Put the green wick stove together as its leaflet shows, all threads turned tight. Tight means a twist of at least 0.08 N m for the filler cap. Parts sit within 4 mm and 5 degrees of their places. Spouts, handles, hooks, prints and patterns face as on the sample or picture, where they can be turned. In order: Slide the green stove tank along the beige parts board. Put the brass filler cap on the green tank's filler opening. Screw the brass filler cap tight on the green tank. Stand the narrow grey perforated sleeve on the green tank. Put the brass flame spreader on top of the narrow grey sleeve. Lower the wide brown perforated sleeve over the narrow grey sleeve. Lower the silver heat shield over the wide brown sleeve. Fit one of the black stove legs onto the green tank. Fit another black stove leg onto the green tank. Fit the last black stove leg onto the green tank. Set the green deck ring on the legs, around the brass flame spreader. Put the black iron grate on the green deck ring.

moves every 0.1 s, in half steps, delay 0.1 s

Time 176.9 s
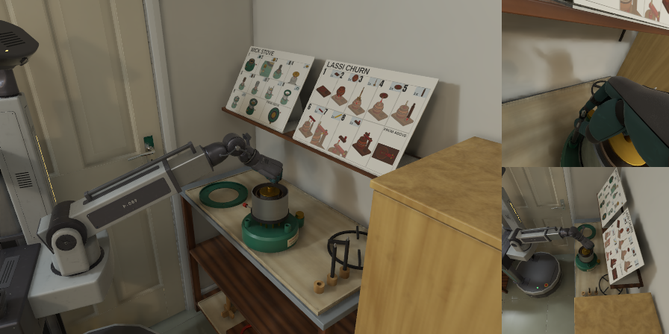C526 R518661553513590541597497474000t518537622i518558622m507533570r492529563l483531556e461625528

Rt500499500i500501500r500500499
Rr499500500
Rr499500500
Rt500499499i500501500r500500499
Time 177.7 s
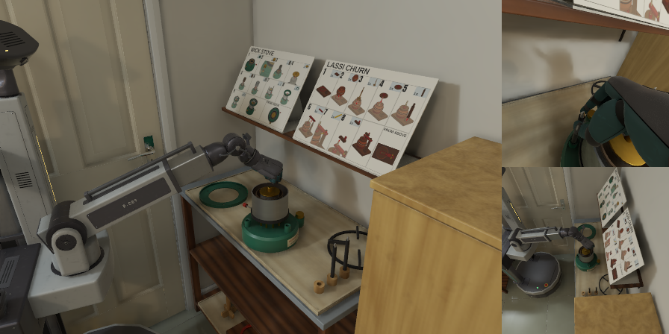C526 R518661553513590541597497474001t517532622i517563622m507533571r492529565l482531557e461625528

Ri499501500m500502509r500501505l500500509
Rt498499500m500503509l500500506
R502498500i499502500m500502507r499501503l500501507
R502484500t499495500i499505500m500502506r499501503l500501506
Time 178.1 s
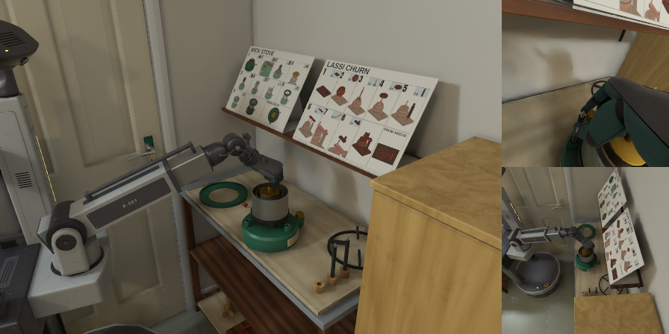C526 R518661553513590541597497474004t516531622i516564623m507535582r492530571l482531564e461625528

R502466498r499501503l500501506
R502454494r500501503l501501502
R504452488500502502500r500500502l501501502
R510462468500506502500i500501500r500500502
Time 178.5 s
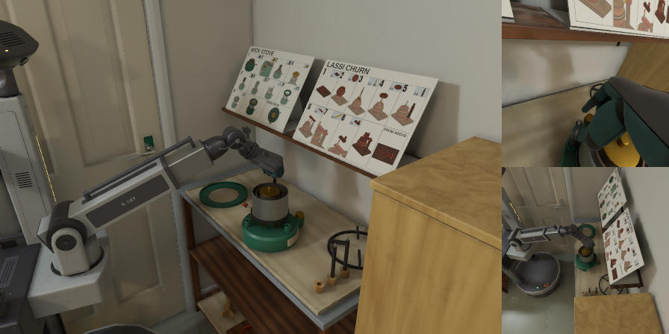C526 R518654553513590541597497474011t515526622i515568623m507536586r491531576l482532569e461620528

R517478446500510500500
R523496424500514500500r500500501
R529508408500518500500
R531516398502520500500
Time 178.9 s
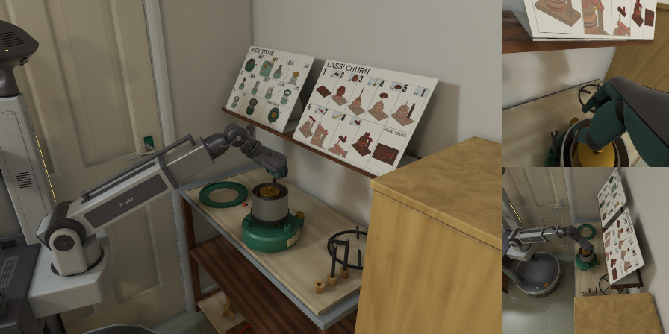C526 R522650540516590540594498466012t515526622i515569623m507537586r491531578l482532570e463615521

R531518396502520500500
R531520398500520500500
R531524398498520500500
R531526398500520500500
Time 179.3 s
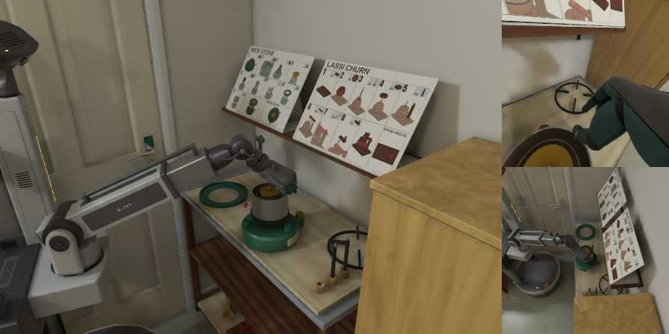C526 R528654518522590538588499452012t515526622i515569623m507537586r491531578l482532570e467618507

R533524398500520500500
R533526398500520500500
R533528398498520500500
R533528400498520500500
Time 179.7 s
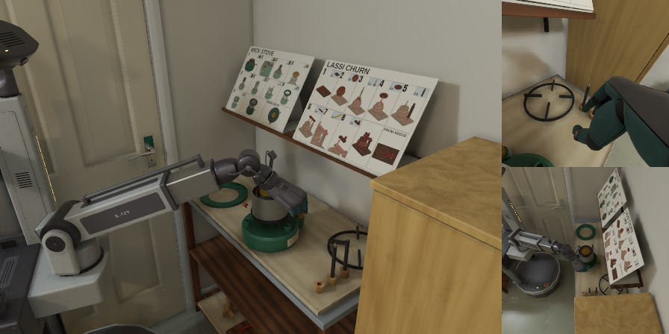C526 R534659498526590536581499442012t515526622i515569623m507537586r491531578l482532570e473623492

R535528402500520500500
R537530406500520500500
R539530413500520498500
R539532429500518498500
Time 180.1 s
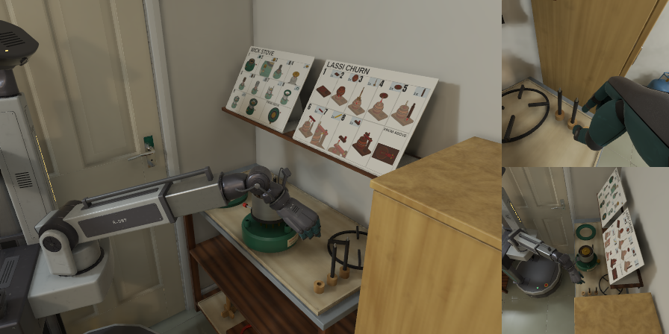C526 R543666474532590531571500429012t515526622i515569623m507537586r491531578l482532570e480628479

R539530451498514500500
R534526478498508500500
R528518498
R516510506500502500500
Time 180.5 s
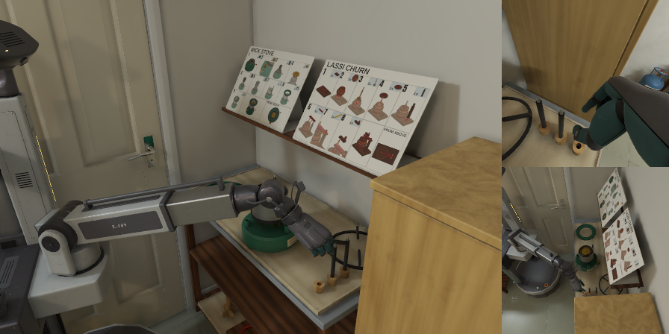C526 R551672465535589528565499424012t515526622i515569623m507537586r491531578l482532570e488633473

R506504504
hold
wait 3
R500500502
hold
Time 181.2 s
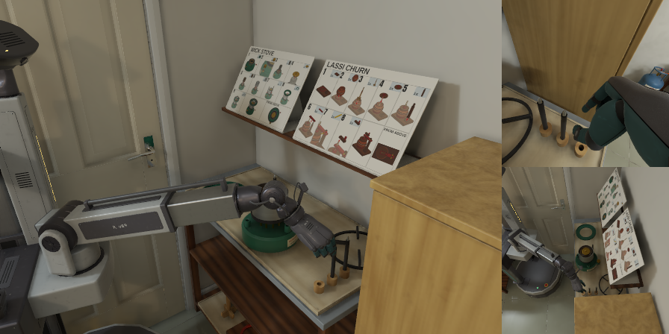C526 R552673466535589528564499423012t515526622i515569623m507537586r491531578l482532570e490634473

hold
hold
R510506510
R520512518
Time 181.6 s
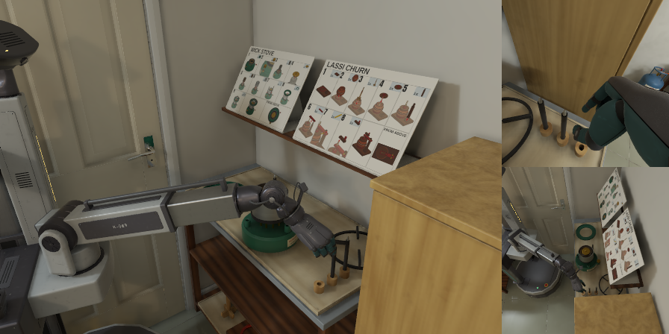C526 R552673466535589528564499423012t515526622i515569623m507537586r491531578l482532570e489634473

R524516520
R522514518
R518512516
R516512514
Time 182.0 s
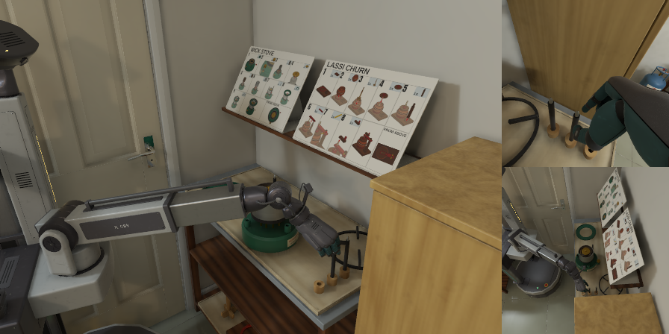C526 R556676470535589528564499423012t515526622i515569623m507537586r491531578l482532570e493636477

R510508508
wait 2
Rt500501500i500496499
Rt500505500i501493499
Ri501495499
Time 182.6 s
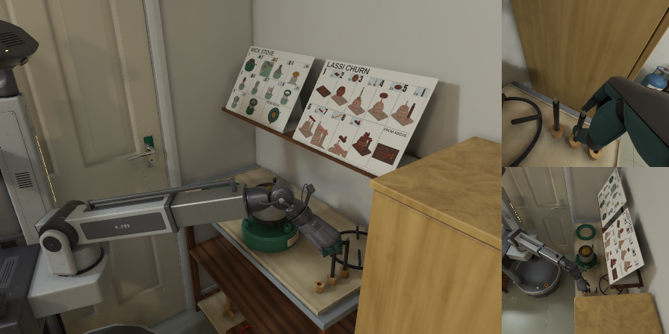C526 R558677472535589528564499423011t515526622i515568623m507537586r491531578l482532570e495637478

Rt500504500i500500501
Rt500504500
Rt500504500
Rt500504500i500498500
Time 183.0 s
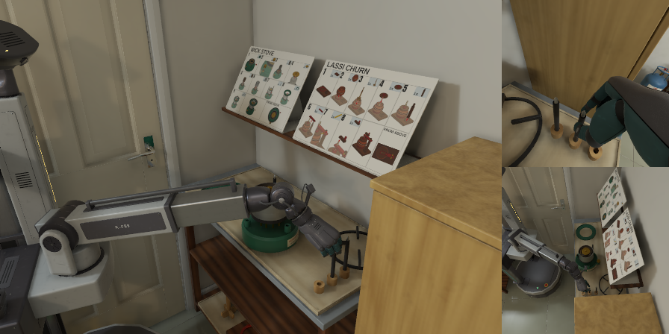C526 R558677471535589528564499423004t515531622i516565623m507537586r491531578l482532570e495637478

Rt500504500i501496499
Rt500504500i501495499
Ri500498500
Rt500499500i499505501
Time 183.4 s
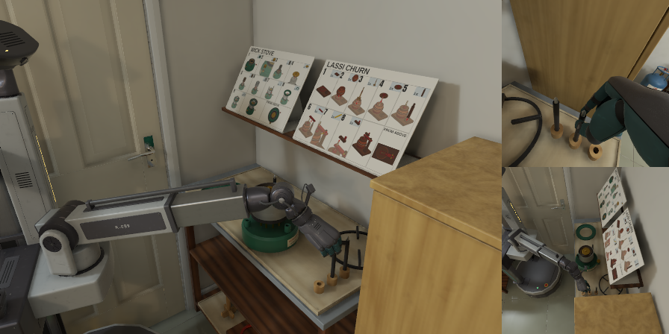C526 R558677471535589528564499423000t515536622i516562622m507537586r491531578l482532570e495637478

Rt500505498i500501500m500499499r500500499
Rt501515495i501489498m500498496r500499496l501500497
Rt502519492i503482495l502499496
Rm500498496r500499496
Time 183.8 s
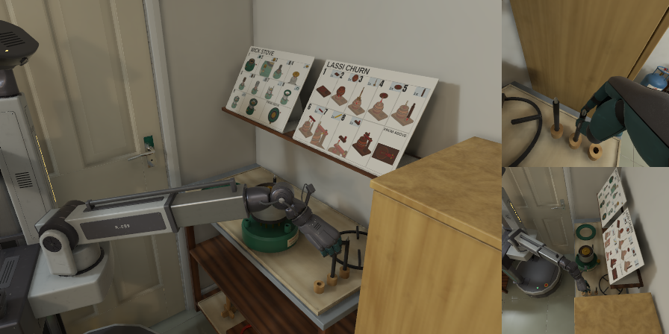C526 R558677471535589528564499423000t515540621i516563622m507536585r492531577l482532569e495637478

Rt502517493i503483495m500498496r500499496l502499496
Rm500498496r500499496l501499496
Rm500498496r500499496l501499496
Ri502484496m500499496r500499496l501500496
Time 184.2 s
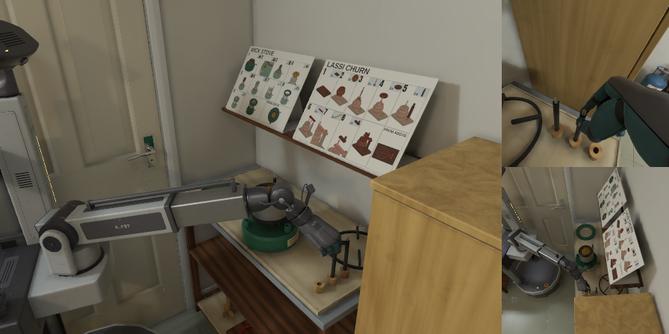C526 R558677471535589528564499423000t515540621i517562622m507535582r492530573l483531565e495637478

R502498500m500499496r500499496l501500497
R502482500m500499496r500499496l501500497
R500464500m500499496r500499496l500500498
R498452502500498498500m500499496r500500496
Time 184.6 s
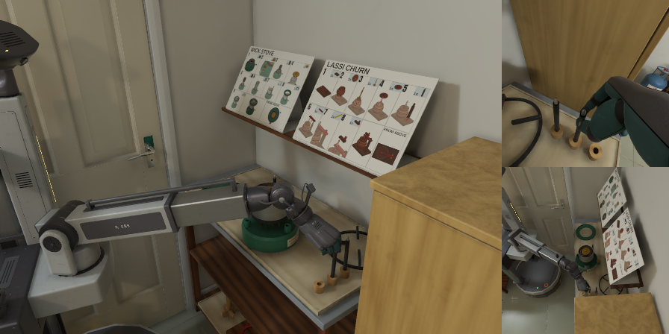C526 R558676471535589528564499423000t515540621i516561622m506534578r492529568l484530559e496636478

R498444506500494498500m501499496l500501499
R492446514500486500500m501499496r500500497
R486454522500478500500m500499496r500500497
R482466528500474500500
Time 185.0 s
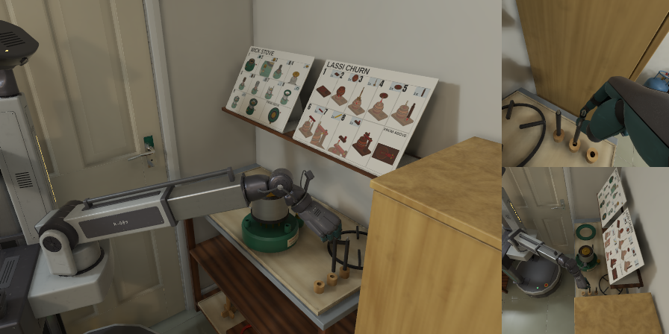C526 R557665473534589530568499427000t515540621i516561622m507533574r492529565l483531557e494627478

R482472532500470500500
R480478534500468500500
R480482532500468500500
R480484532500470500500
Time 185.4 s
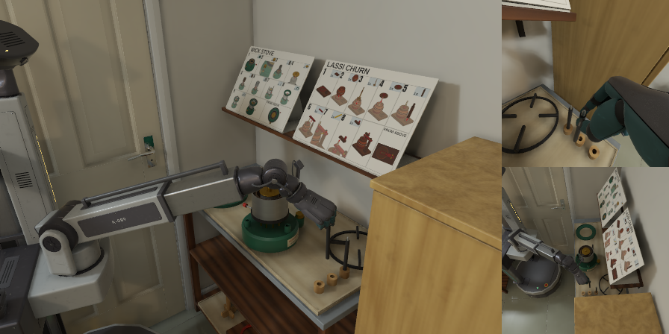C526 R553659479528589535580498440000t515540621i516561622m507532571r492528564l483531557e490622477

R482484532502470500500
R482484532502470502500
R482486532500468502500
R480486532500468500500t503518492i502485496m500500499
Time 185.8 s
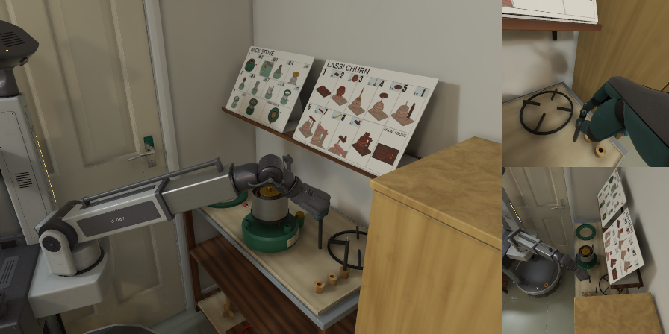C526 R548655487518589541593499463000t515540621i516561622m507532571r492528564l483531557e488619476

R480486532502470500500
R482486532502470500500
R482488534500470500500
R480488534500468500500
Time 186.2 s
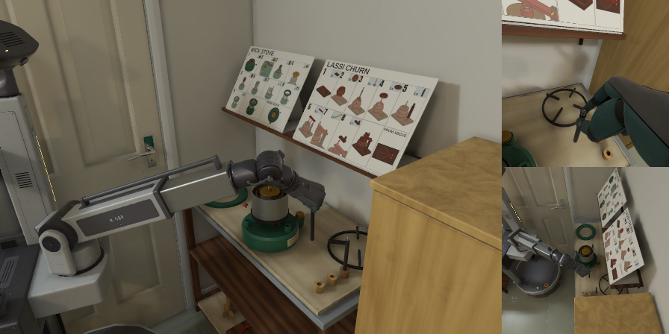C526 R543652494508589545599499485000t515540621i516561622m507532570r492528564l483531557e487616475

R480488534500468502500
R482490532500470502500
R482490534502470500500
R482490534502470500500
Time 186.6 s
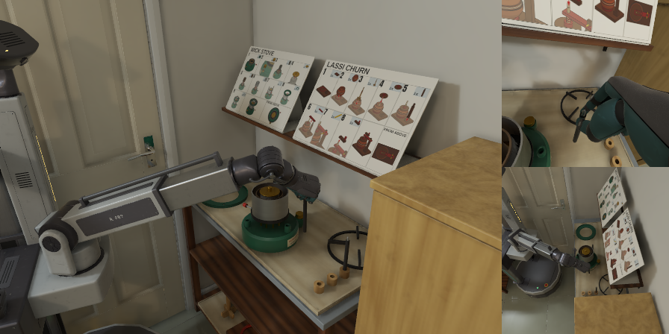C526 R538649502497589545600499508000t515540621i516561622m507532570r492528564l483531557e488614476

R482490532500470502500
R482492532500468502500
R482494534500468500500
R482496536500470500500
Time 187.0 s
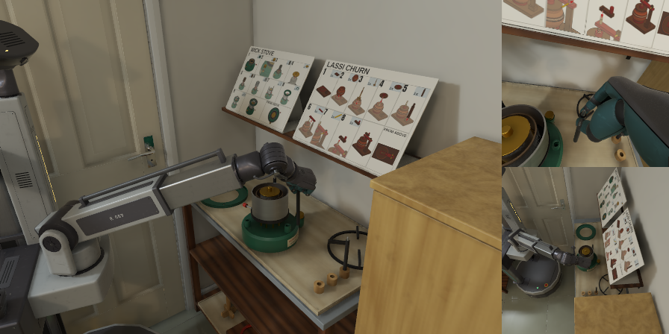C526 R533647509487589543595499531000t515540621i516561622m507532570r492528564l483531557e491612477

R482500536500470500500
R482512530500472500500
R486522526502476502500
R492528516502484502500
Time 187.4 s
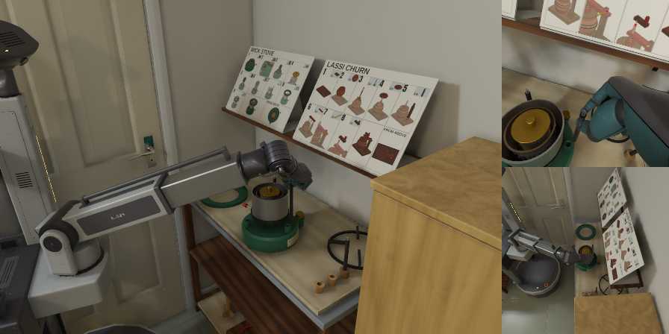C526 R529647515479589539587499549000t515540621i516561622m507532570r492528564l483531557e494612480

R496528508t504519492i502486496
R498516502500498500500
hold
R502500500
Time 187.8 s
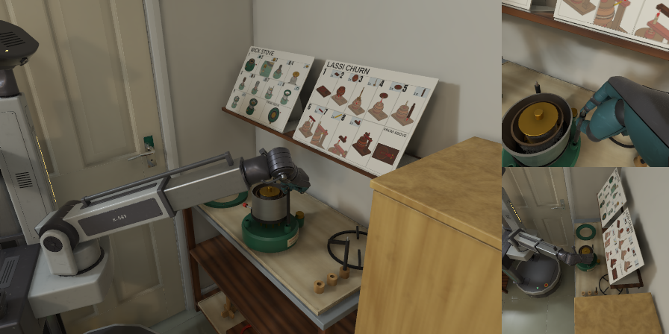C526 R527653518474589538582499557000t516540622i517561622m507532570r492528564l483531557e495617482

hold
hold
R502502500498500500500
R502502500496500502500
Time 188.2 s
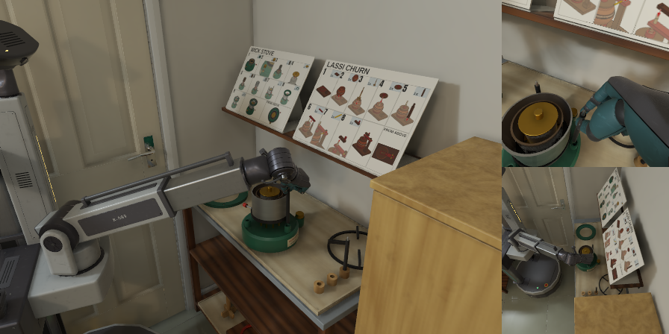C526 R527653518474589538582499557000t516540622i517561622m507532570r492528564l483531557e495617482

R502502500496500502500
R504502500496500502500
R504504500
R502508500496500500500
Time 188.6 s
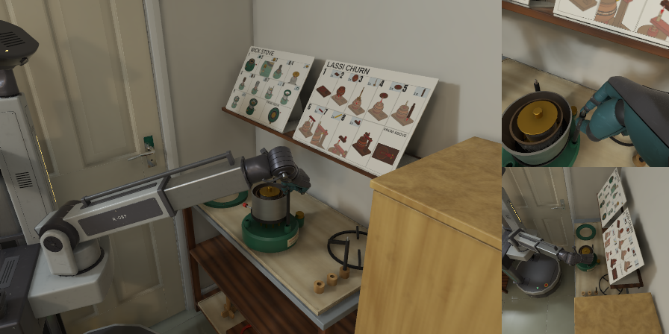C526 R527654518473590535582502557000t516540622i517561622m507532570r492528564l483531557e496617483

R502510500
R502510500
R502506500
R500502500
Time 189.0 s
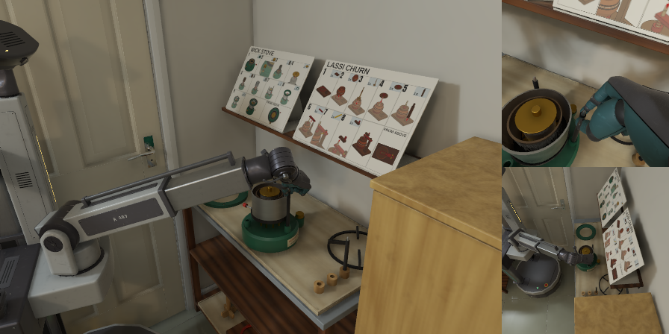C526 R528656518473590534582503557000t516540622i517561622m507532570r492528564l483531557e496618483

hold
hold
R502506500
R502512500
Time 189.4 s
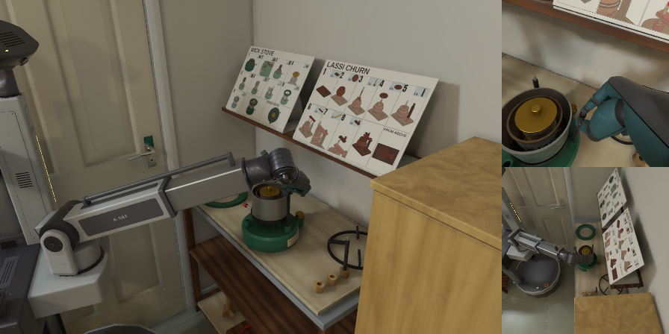C526 R527656518473590534582503557000t516540622i517561622m507532570r492528564l483531557e496618483

R500516500
R500514500498500500500
R500514500
R500514500
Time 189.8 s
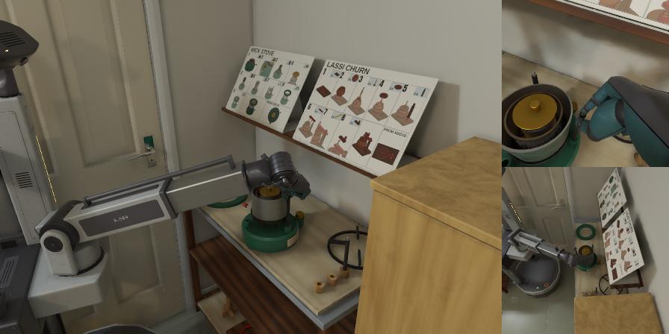C526 R527659518473590533582503557000t516540622i517561622m507532570r492528564l483531557e496621483

hold
hold
hold
R502500500t502510496i501493498r500500499
Rt499500500i500501500r500500501l500500501
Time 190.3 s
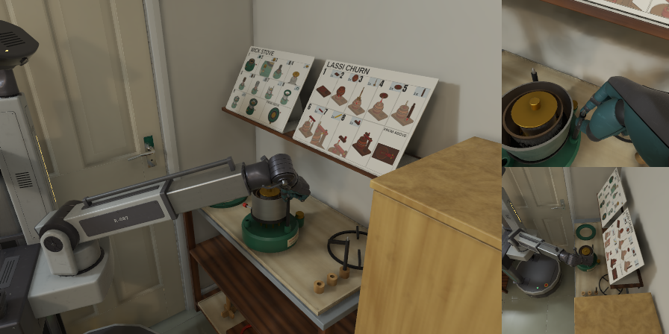C526 R527661518473591533582503557000t516540622i517561622m507532570r492528564l483531557e496622484

Rt500499500r499500500l499500500
Rr500500499l500500499
Rt500499500i500501500r500500499l501500500
Rl501500500
Rt500495500i499505501m500500501r500500501l500500501
Rt500493499i499504500m500500506r500501506l500500506
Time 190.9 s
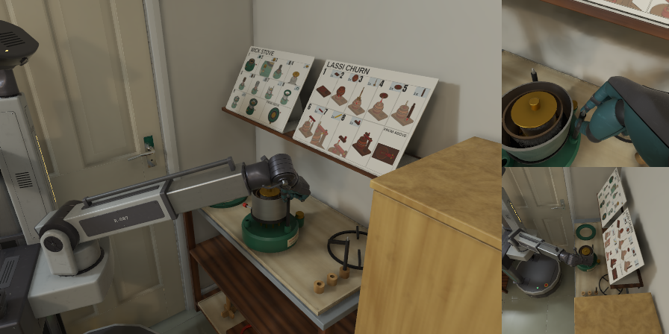C526 R527661518473591533582503557000t516538622i517564623m507532570r492528564l483531556e496622484

Rt499494500i499502500m500502511l500499507
Ri499499500m500501508l500501507
Ri499498500r499502507l500501504
Ri500498500m500501503r499502507
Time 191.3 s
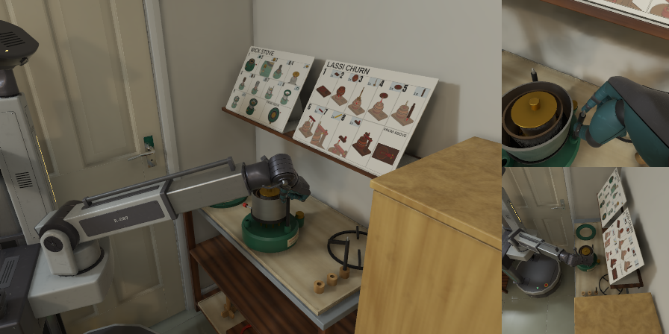C526 R527661518473591533582503557004t515531622i515567623m507533580r492529571l482531563e496622484

Rm500501503l500501502
Rm500501503l500501506
Rm500502505r500500501
R500492500t500496500i500503500r500500501
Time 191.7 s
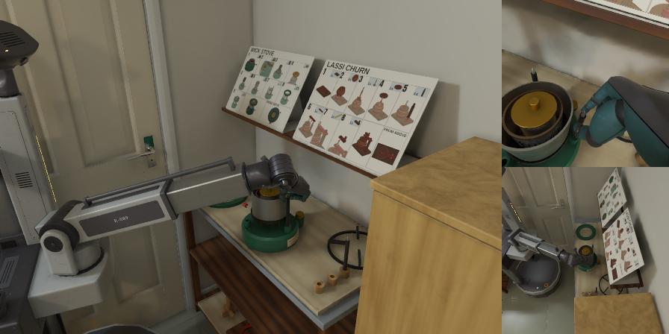C526 R527661518473591533582503557004t515531622i515565623m507534583r491531577l482532568e496622484

R500476500t500495500i500504500
R502462500
R502454498
R506458490500508500500
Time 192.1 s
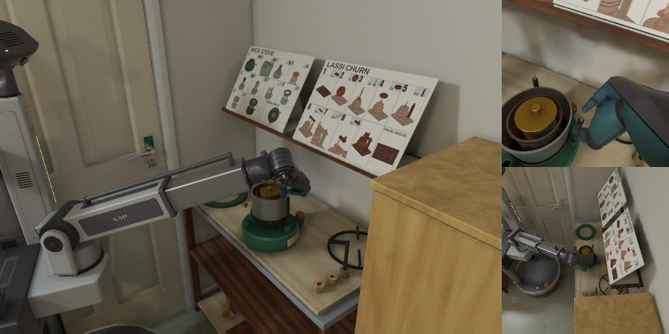C526 R527655518473591533582503557011t515526622i515569623m507536587r491531578l482532570e496618484

R512468478500518500500
R518482464502530500500
R527500452502540500500
R531514444502548500500
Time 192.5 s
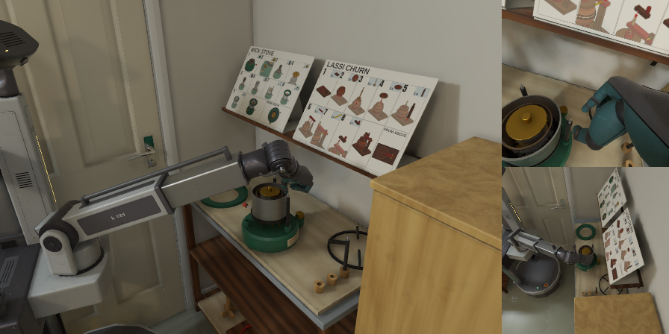C526 R531650512479590537590503543011t515526622i515569623m507536587r491531578l482532570e494612481

R535522436502554498500
R537526432502556498500
R537528432502558498500
R539530433502558498500
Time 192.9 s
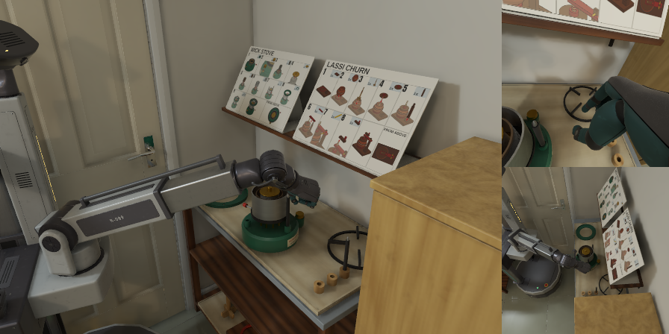C526 R539654499496590544600502505011t515526622i515569623m507536587r491531578l482532570e490616475

R539532435502558498500
R539534435500560496500
R541536437500560496500
R543536441500558496500
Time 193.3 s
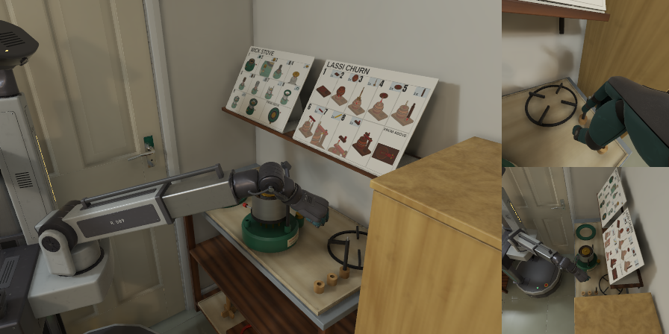C526 R547661484517589543593501462011t515526622i515569623m507536587r491531578l482532570e488623473

R545536447500556498500
R545536459498550498500
R544536475498540498500
R540532491498528498500
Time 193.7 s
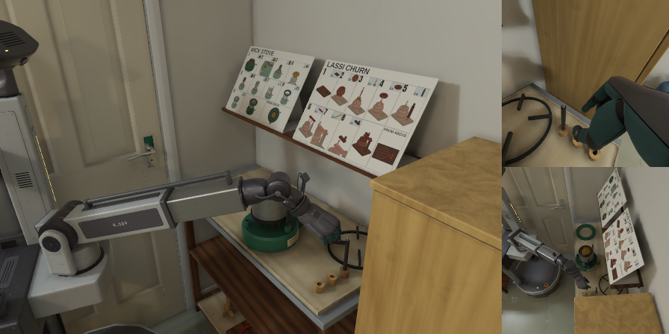C526 R557669474533588533572500430011t515526622i515569623m507536587r491531578l482532570e493630475

R532524504498516498500
R520514510
hold
hold
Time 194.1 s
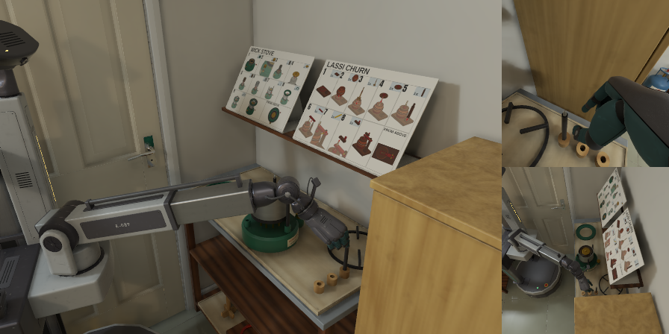C526 R563673474537588529564499423011t515526622i515569623m507536587r491531578l482532570e499634480

hold
R510508508
R520514514
R524516518500500502500
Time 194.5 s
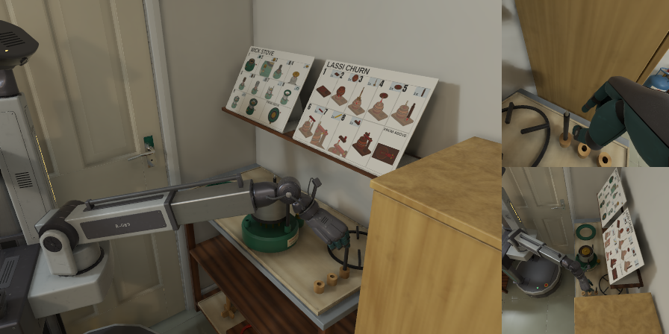C526 R564674475537588529564498423011t515526622i515569623m507536587r491531578l482532570e500635480

R522516518
R518514518
R516510514
R510506508
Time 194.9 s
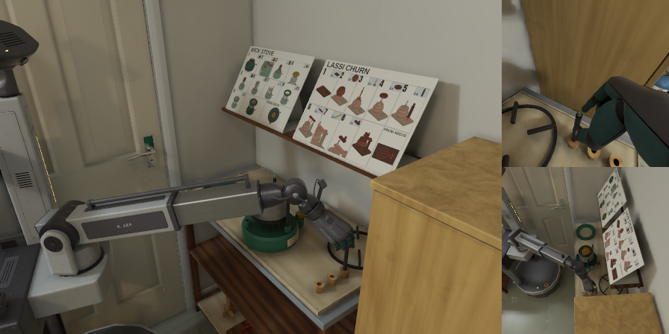C526 R568677479536589529564499423011t515526622i515569623m507536587r491531578l482532570e505637483

R504502502
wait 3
Rt500503500i500497500
Rt500507500i500493499
hold
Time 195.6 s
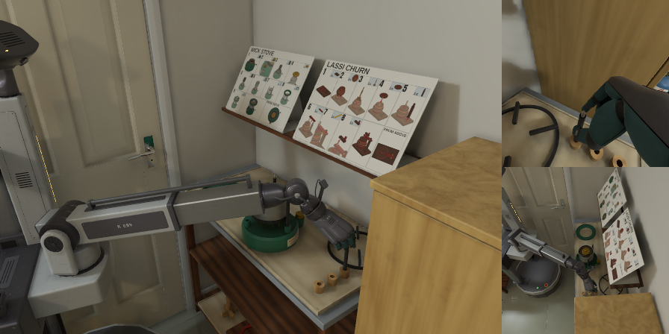C526 R569677479536589529564499423011t515526622i515568623m507536587r491531578l482532570e506638484

Rt500506500
Rt500505500i500499500
Rt500505500
Rt500504500
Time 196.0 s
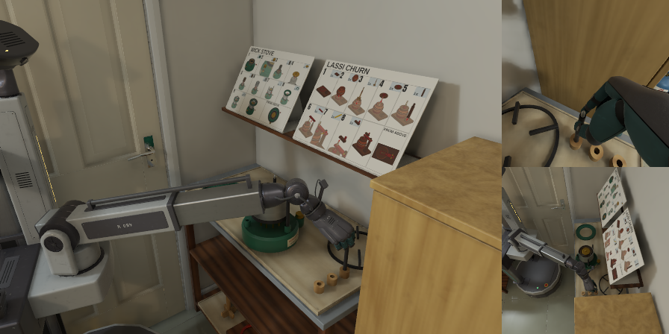C526 R569677479536589529564499423000t515534622i516562622m507536587r491531578l482532570e506638484

Rt500505500i501497500
Rt500505499i501495499
Rt500502499i500499500
Rt501508496i501493498m500500498r500499498l500500499
